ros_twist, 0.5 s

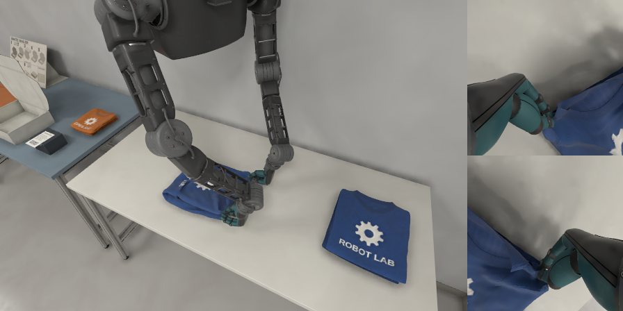R 254 -133 857, -81 -31 -50, 47 18 -87, 0, tips 17 43 123, 22 52 126, 3 46 125, -12 46 122. L 194 77 858, -81 -30 -50, -47 -17 87, 0, tips 16 -37 125, 22 -50 125, 4 -47 125, -13 -47 122. Base. Camera 715 -520 1745, -53 50 -69, 68 73 0

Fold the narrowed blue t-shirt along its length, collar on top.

right_twist: {linear: {x: 0.002, y: 0.002, z: -0.009}, angular: {x: -0.01, y: 0.02, z: -0.01}}
right_gripper: {position: 0.000}
right_thumb: {thumb_x: 0.000, thumb_y: 0.000, thumb_z: 0.000}
right_index: {index_x: 0.000, index_y: 0.000, index_z: 0.000}
right_middle: {middle_x: 0.000, middle_y: 0.000, middle_z: 0.000}
right_ring: {ring_x: 0.000, ring_y: 0.000, ring_z: 0.000}
left_twist: {linear: {x: 0.003, y: 0.001, z: -0.008}, angular: {x: 0.00, y: 0.00, z: 0.00}}
left_gripper: {position: 0.000}
left_thumb: {thumb_x: 0.000, thumb_y: 0.000, thumb_z: 0.000}
left_index: {index_x: 0.000, index_y: 0.000, index_z: 0.000}
left_middle: {middle_x: 0.000, middle_y: 0.000, middle_z: 0.000}
left_ring: {ring_x: 0.000, ring_y: 0.000, ring_z: 0.000}
cmd_vel: {linear: {x: 0.000, y: 0.000}, angular: {z: 0.000}}
